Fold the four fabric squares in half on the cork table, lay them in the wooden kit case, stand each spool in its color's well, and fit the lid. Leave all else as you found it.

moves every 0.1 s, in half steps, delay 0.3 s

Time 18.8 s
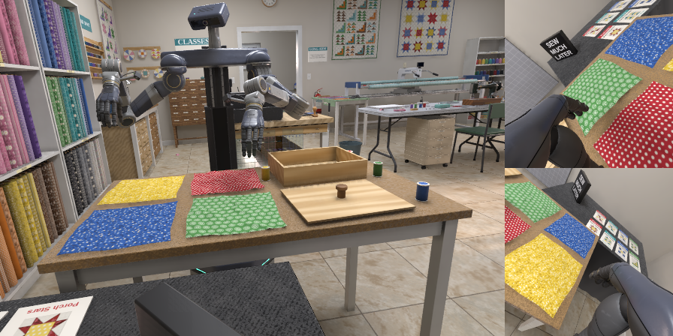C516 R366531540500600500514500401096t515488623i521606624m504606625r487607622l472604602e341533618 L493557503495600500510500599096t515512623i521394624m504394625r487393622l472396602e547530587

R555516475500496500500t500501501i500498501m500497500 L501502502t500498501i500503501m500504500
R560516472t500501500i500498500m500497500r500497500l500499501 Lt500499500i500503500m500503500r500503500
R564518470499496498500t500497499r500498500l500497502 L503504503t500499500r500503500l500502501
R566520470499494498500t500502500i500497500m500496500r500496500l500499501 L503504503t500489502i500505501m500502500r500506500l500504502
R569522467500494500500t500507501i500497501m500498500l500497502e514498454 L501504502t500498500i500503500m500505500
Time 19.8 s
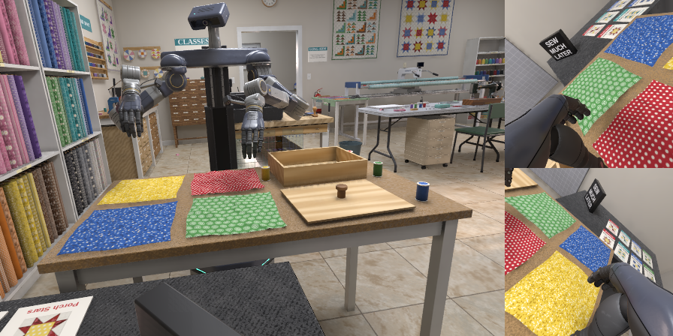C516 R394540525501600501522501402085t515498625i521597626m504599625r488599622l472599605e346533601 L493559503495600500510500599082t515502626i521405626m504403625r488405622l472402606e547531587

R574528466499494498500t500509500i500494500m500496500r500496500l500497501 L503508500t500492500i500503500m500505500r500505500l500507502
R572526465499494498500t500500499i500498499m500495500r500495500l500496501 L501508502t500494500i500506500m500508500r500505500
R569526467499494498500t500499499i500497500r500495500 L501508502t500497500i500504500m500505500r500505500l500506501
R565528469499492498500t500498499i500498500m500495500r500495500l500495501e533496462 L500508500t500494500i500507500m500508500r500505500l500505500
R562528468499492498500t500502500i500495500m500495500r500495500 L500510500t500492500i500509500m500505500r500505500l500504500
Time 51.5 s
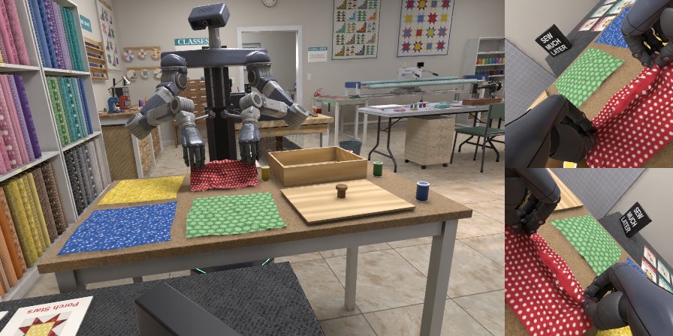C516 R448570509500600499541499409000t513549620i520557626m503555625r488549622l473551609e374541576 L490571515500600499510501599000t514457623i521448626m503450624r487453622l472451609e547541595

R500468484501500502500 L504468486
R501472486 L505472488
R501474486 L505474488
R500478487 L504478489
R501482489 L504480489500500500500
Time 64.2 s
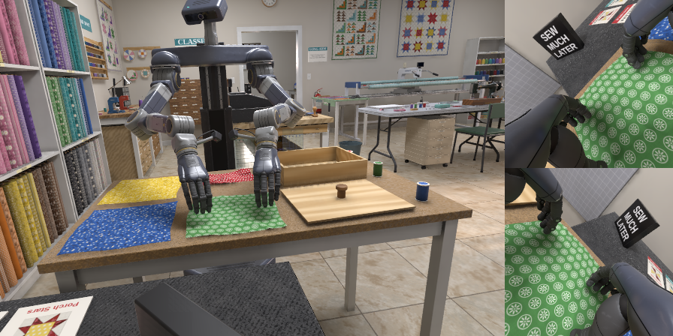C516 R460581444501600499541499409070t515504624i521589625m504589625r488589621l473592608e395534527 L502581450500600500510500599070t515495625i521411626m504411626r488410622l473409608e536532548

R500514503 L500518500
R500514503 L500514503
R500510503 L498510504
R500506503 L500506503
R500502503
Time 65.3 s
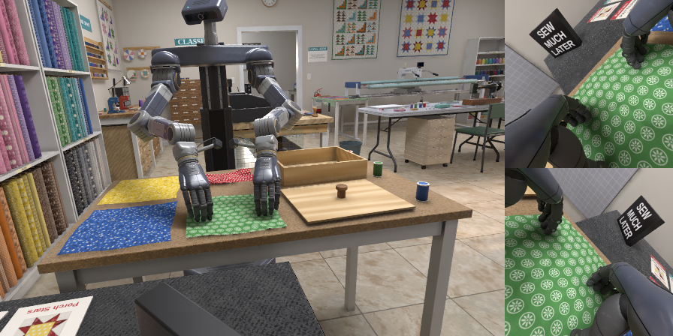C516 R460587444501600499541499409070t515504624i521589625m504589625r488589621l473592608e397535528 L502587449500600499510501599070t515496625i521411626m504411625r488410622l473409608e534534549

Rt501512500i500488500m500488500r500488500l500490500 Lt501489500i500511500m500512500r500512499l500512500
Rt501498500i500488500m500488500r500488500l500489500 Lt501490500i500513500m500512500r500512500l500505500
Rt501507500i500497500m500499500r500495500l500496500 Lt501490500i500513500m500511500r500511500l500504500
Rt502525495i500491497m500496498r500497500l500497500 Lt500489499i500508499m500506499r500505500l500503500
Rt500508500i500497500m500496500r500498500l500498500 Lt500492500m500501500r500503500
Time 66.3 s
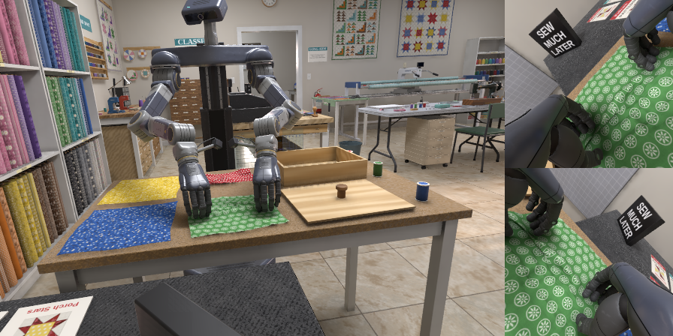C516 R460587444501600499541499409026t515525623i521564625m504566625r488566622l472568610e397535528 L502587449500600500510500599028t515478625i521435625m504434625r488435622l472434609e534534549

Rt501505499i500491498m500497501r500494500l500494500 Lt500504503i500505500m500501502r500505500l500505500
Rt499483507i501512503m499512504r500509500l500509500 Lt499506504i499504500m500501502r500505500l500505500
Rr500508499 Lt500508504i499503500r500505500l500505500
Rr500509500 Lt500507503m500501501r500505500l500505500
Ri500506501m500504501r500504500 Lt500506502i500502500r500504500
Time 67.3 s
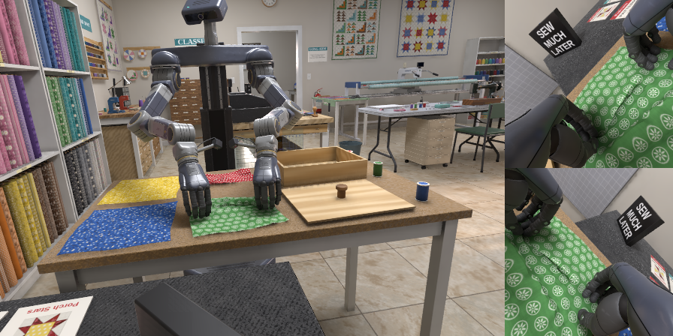C516 R460587444501600499541498409018t515532624i521565625m504565625r487565622l472568610e397535528 L502587449500600499510501599000t515463622i520449624m504447624r487451622l472449609e534534549

Li500501500l501501500
R500498503 Lt501488496i500506498m500504498
R500496503 Lt503476490i499513495m501507497r500501500
R500492503t501499500 Lt505468483i498518491m501510495
R500488500t501499500i500501500m500501500r500502500l500502500 Li498519491
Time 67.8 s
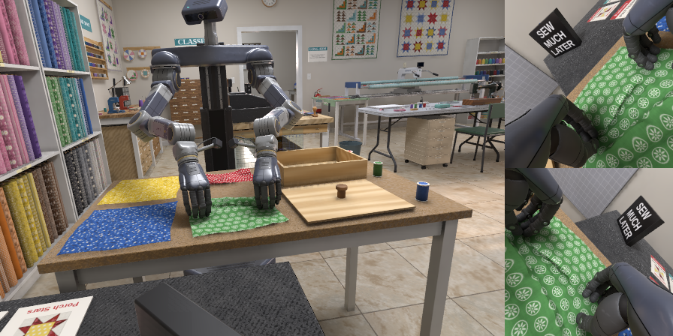C516 R460587444501600499541498409023t515527625i521565625m504566625r487566622l472568610e396535528 L502587449500600499510501599000t515464623i521449624m504448625r487452622l472450610e534534549

R500490500t500493499i500510500m500510500r500510500l500510500 Lt505472484i498520490m500509495
R500492503t500484499i500518500m500516500r500512500l499518500 Li497521490
R500494503i500516500m500516500r500516500l501515499 L500498503m501508496
Rt500491500l501509499 L500494503t506474485i497522489
R501496502r500506500 L500492503m502508497
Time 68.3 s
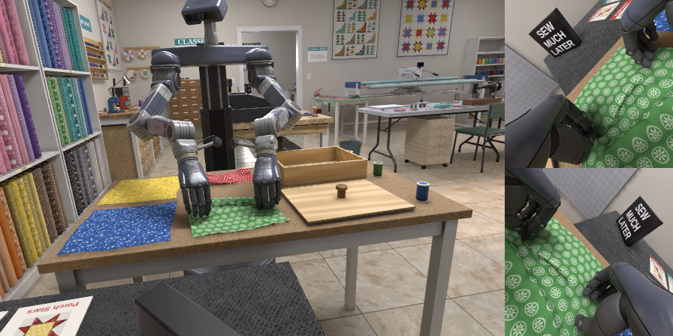C516 R460585444501600499541499409029t515524625i521568625m504568626r487569622l472571610e396535528 L502587449500600499510501599000t514453620i522450625m504452623r487453622l473451609e534534549

L501488502m501509496
hold
L498494501t506473484
Lt505472484i497523488
L500498503t504473486i497522489
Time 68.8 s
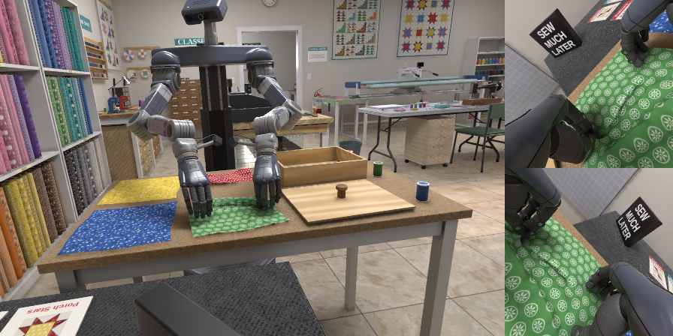C516 R460584444501600499541499409060t515509624i521584625m504584626r487585622l472587609e396535528 L502586449500600500510500599000t515454621i521450625m506453624r487453622l473451609e534534549

L502498506t502484493i498512494m497502497r500495500l499496500
L501498507t500502501i500496500m498493501r500489501l498488501
Lt500513503i499495499m499488501r500486500l499486501
L500498506i500491500m499491501l500492500
L500500506t500512503i500493500m499492501l501495499
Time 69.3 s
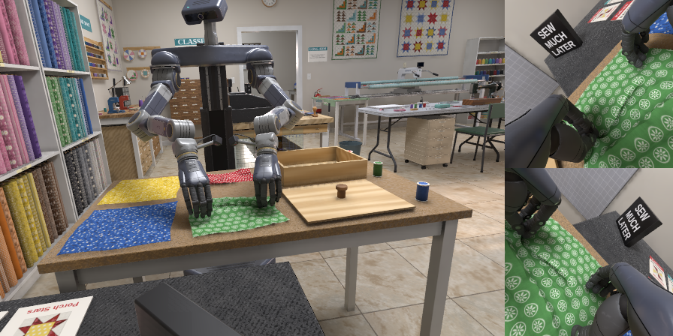C516 R460584444501600499541499409060t515509624i521584625m504584626r487585622l472587609e396535528 L502585449500600499510500599000t515454621i521449626m506453624r487452622l473450609e535533549

Ll501498499
L500506503t500503500m500497500
L500508503t500501500
L500508503
L500504503t500499500
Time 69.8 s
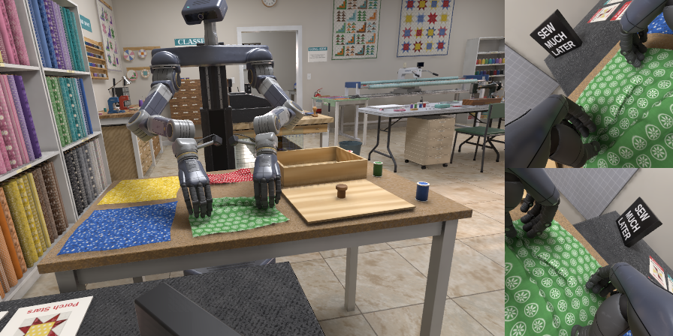C516 R460584444501600499541498409060t515509624i521584625m504584626r487585622l472587609e396535528 L502586450500600499510501599014t515468625i521439626m504439626r487438622l472436609e535534549

L500502503t500499500
hold
hold
Lt500501500i500498500m500498500r500498500l500498500
Lt500502500
Li500498500
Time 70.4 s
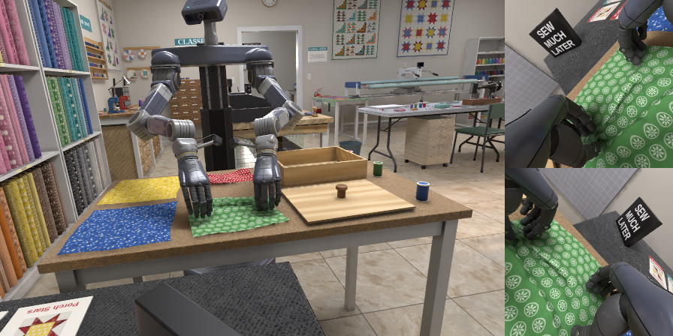C516 R460584444501600499541498409060t515509624i521584625m504584626r487585622l472587609e396535528 L502587450500600499510501599015t515468625i521439626m504438625r487438622l472436609e535535549

Lt500502500i499498500
Lt500504500i499496500m500498500r500498500l500498500
Lt500505500i500495500
Lt500505500
Lt500505500
Lt500506500i500495500m500497500r500498500l500498500
Lm500496500
L500500500t500506501i500494501m500494501r500496500l500496500
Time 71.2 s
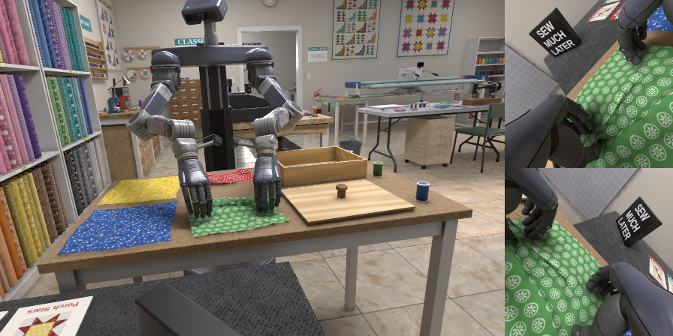C516 R460584444501600499541498409060t515509624i521584625m504584626r487585622l472587609e396535528 L502587450500600499510500599020t515471624i521435625m504435625r487435622l472432609e535535549

Li500495501m500495501
Lt500507501i500494501m500493501r500496500l500496500
Li500494500m500494500
Lt501507500i500494500m500493500r500496500l500496500
Li500495500
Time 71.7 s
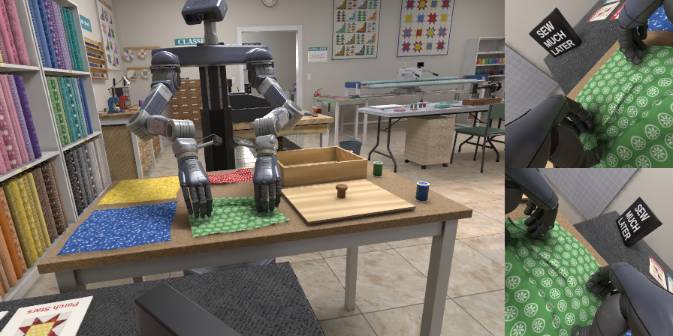C516 R460584444501600499541498409060t515509624i521584625m504584626r487585622l472587609e396535528 L502587450500600499510501599032t515477624i521430625m504431625r487431622l472429609e534534549

Lt500508500i500495500m500495500r500496500l500496500
Lt500507500
Lt500507500i501495500m500495500r500497500l500497500
hold
L501500502t500506500i500496500m500495500r500496500l500497500
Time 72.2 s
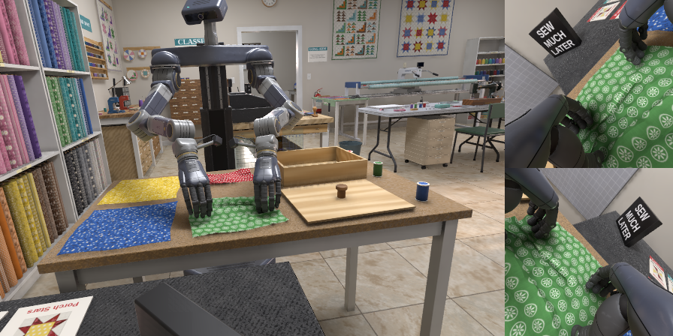C516 R460584444501600499541498409060t515509624i521584625m504584626r487585622l472587609e396535528 L502587450500600499510500599045t515483624i521423625m504423625r487426622l472423609e534534549

hold
Lt500506500i500496500m500496500r500496500l500496500
hold
Lt500506500i500495500m500496500r500496500l500496500
L500500500t500504500
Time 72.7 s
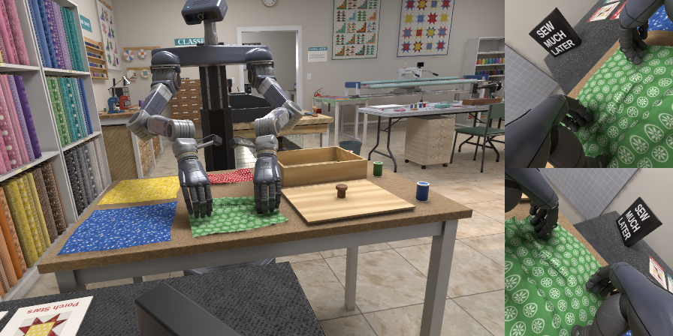C516 R460584444501600499541498409060t515509624i521584625m504584626r487585622l472587609e396535528 L502587450500600500510500599056t515489624i521418625m504417625r487421622l472419609e534534549

Lt500505500i500495499m500495500r500496500l501497500
Li500498500
Lt500505500m500495500r500496500
Li500501501l500498500
Lm500497501
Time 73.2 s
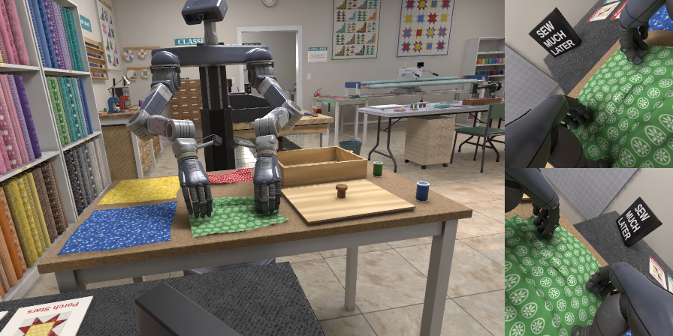C516 R460584444501600499541498409060t515509624i521584625m504584626r487585622l472587609e396535528 L502587449500600500510500599067t515494624i521411625m504413625r487415622l472413609e534534549

Lt500498500i500502500m500499501r500504500l500503500
Lt500488500i500506500m500503500
Lt501477499i499510500m500506500
Lt501473497i499513499m500509499r500502500
Lt501480498m500508500r500504500l500503500
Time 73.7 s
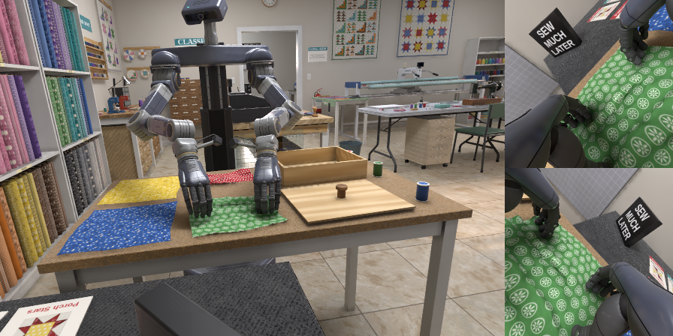C516 R460584444501600499541498409060t515509624i521584625m504584626r487585622l472587609e396535528 L502587449500600499510501599070t515496624i521413626m504409625r487414622l473414610e534534549

Lt500492499i500508499m500508500r500509500l500509500
Lt500501501i500506500m500507500r500511500l500510500
Lt499503501m500507500r500509500l500509500
Lm500506500r500506500l500506500
Li501502500m500504500r500504500l500504500
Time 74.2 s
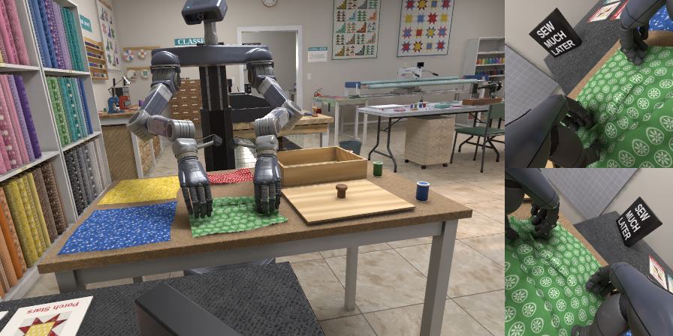C516 R460584444501600499541499409060t515509624i521584625m504584626r487585622l472587609e396535528 L502587449500600499510501599033t516470622i520425625m504419625r487420622l473419610e534534549

Lt500502500r500503500l500503500
Lr500503500
Li500502500m500501500l500502500
Lt500502501
Lt500502501
hold
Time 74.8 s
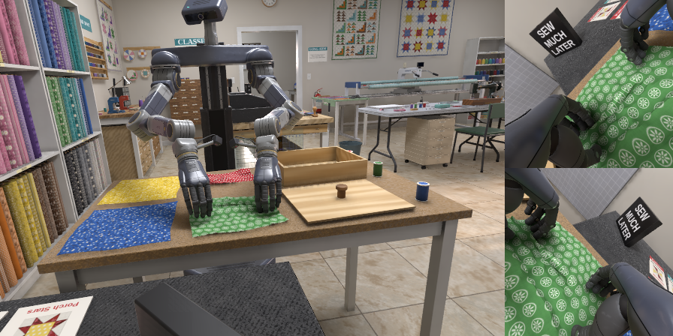C516 R460584444501600499541498409060t515509624i521584625m504584626r487585622l472587609e396535528 L502587449500600499510501599031t515474623i521428625m504427625r487433622l472431610e534534549

hold
Lr500501500l500501500
Rl500499500
R500494503 L500494503t500503500i500500501r500499500l500498500
R500488503t500501500i500499500m500499500r500499500l500499500 L500486503t500505500i500498500m500499500r500494500l500494500
R500484503 L500478503t500508500i500494500m500495500r500489500l500489500
R500482503r500498500l500499500 L500474503t500504500i500497499m500498500r500493500l500494500
R498482501t500505500i500498500m500499500r500499500 L500474503t500507500i500494500m500494500r500492500l500492500
R498484501t500502500m500498500r500499500l500499500 L498476501t500503500i500497500m500497500r500497500l500497500
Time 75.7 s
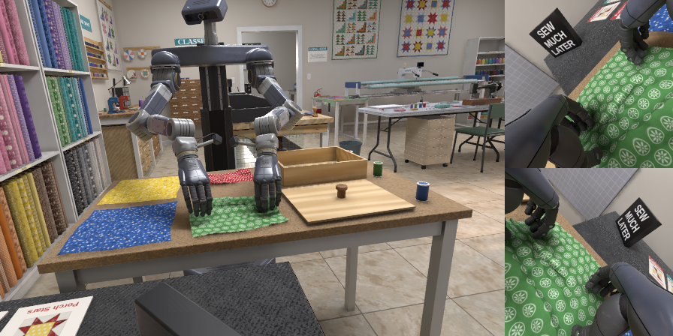C516 R460583444501600499541498409059t515510624i521584625m504584626r487584622l473586609e396534527 L502586449500600500510500599036t515478624i521428626m504427625r487430622l472428610e534534549

R500488503501500502500t500504500i500497500 L500482503t500506500i500494500m500494500r500494500l500494499
R501494507t500499500i500499500m500499500 L500490506503500500500
R499498524504500502500i500501500 L498494520504500499500l500497500
R495498544507500502500i500501500 L494496536506500500500
R492498565507500502500 L493498556507500499500
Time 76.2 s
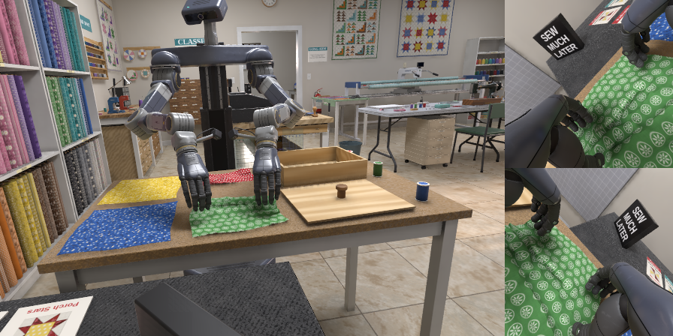C516 R460580444500600499541499409054t515513624i521581625m504582626r487583622l473585609e396533527 L502580449500600500510500599049t515485624i521421625m504421625r487421622l472419609e536532548

R492500577505500503500 L492500567507500499500e526520528
R490502582507500505500e470522523 L491500570507500499500
R492502577508500504500 L492500567507500499500
R494502560508500504500 L493500553507500499500
R495502544507500502500 L497500537507500499500
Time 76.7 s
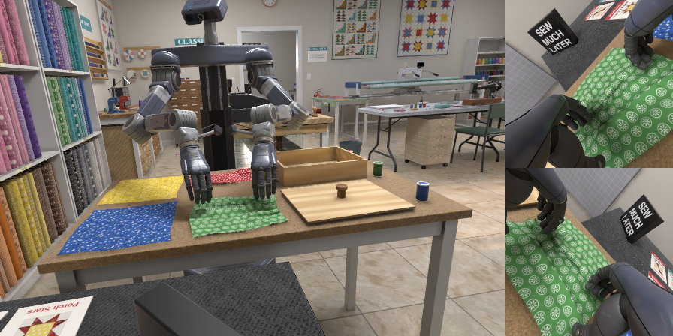C516 R458579459498600504541505409055t515512624i521582625m504582626r487583622l473584609e390538531 L501580462501600505510495599055t515488624i521418625m504418625r487418622l472416609e540536553

R495506528504500502500 L499504524
R497508518 L499508517
R499510514 L500510513
R499512511 L501512510
R498512507 L500512506
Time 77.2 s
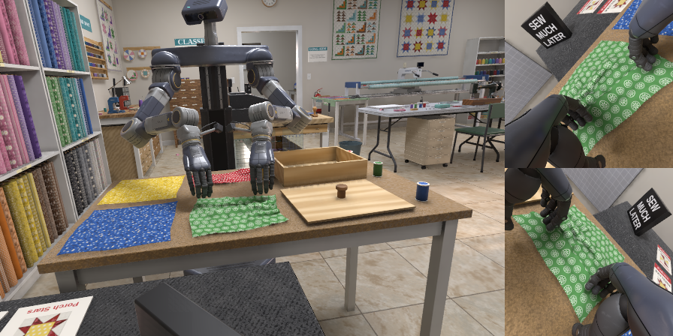C516 R457581472496600509541510409055t515512624i521582625m504582626r487583622l473584609e385543536 L500581473501599510510490599055t515488624i521418625m504418625r487418622l472416609e544541559

R498510504 L500510503
R500506503 L500506503
hold
hold
hold
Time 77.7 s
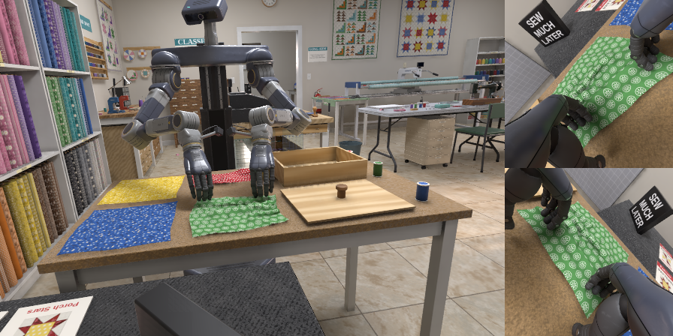C516 R457584474496599509541510409055t515512624i521582625m504582626r487583622l473584609e385545538 L500584475501599510510490599055t515488624i521418625m504418625r487418622l472416609e544543561

hold
R498500501
L500500503
R498502501 L500504503
R498504501 L498506501
R498508501 L500508500
R500510500 L500510503
R501506502 L500506503
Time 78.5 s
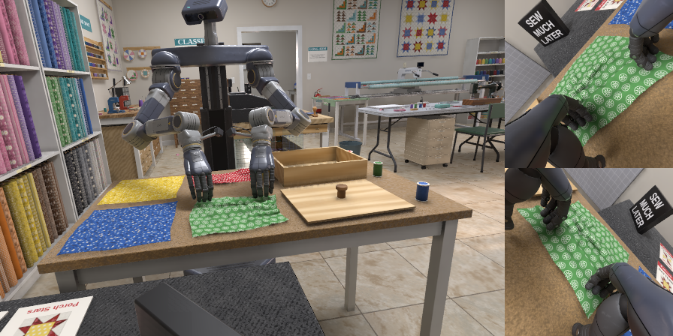C516 R457584474496599509541510409055t515512624i521582625m504582626r487583622l473584609e385545538 L500585475501599510510490599055t515488624i521418625m504418625r487418622l472416609e544543562

hold
R500500503
hold
L500500503
R500500506m501501500 L500500506
R498500507 L498500510
R498500507 L498500513i500501500
